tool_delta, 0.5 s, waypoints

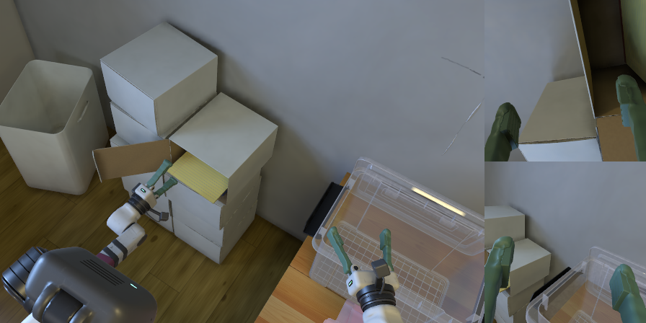R 300 816 425, -7 7 100, 99 12 6, 100. L -138 1183 809, 62 -14 77, 9 99 11, 100. Camera 1911, 6 80 59, 100 -7 0

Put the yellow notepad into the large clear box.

R499500500500500500500 L500628482
